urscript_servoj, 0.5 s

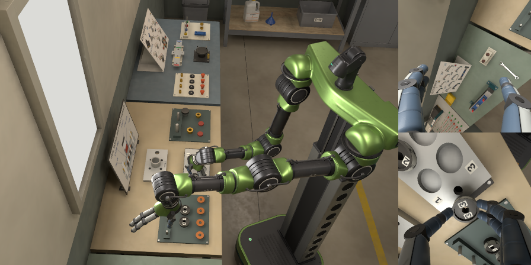R joints 1 1 102 -34 -81 -122, 508 -287 921, 1 0 -100, -50 86 0, 41, tips 0 -29 145, 12 29 146, -12 30 146. L joints -4 93 12 3 -115 4, 845 159 1352, 49 -4 -87, -87 -1 -49, 126, tips 0 75 145, 12 -74 147, -12 -74 147. Torso joints 737. Base. Camera 972 828 2561, -27 -63 -73, -93 35 4
servoj([0.0128, 0.0179, 1.7838, -0.5893, -1.4137, -2.1302]) # right
rq_move(172) # right
set_thumb([0.000, -0.029, 0.145]) # right
set_index([0.012, 0.029, 0.146]) # right
set_middle([-0.012, 0.030, 0.146]) # right
servoj([-0.0729, 1.6145, 0.2121, 0.0510, -2.0029, 0.0766]) # left
rq_move(0) # left
set_thumb([0.000, 0.075, 0.145]) # left
set_index([0.012, -0.074, 0.147]) # left
set_middle([-0.012, -0.074, 0.147]) # left
set_torso([0.737])
set_base([0.000, 0.000, 0.0000])

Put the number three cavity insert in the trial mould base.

servoj([0.1870, -0.1161, 1.8993, -0.5908, -1.3965, -2.1310]) # right
rq_move(202) # right
set_thumb([0.000, -0.006, 0.137]) # right
set_index([0.012, 0.010, 0.141]) # right
set_middle([-0.012, 0.010, 0.141]) # right
servoj([-0.0725, 1.6139, 0.2114, 0.0508, -2.0018, 0.0764]) # left
set_base([0.000, 0.000, -0.0003])
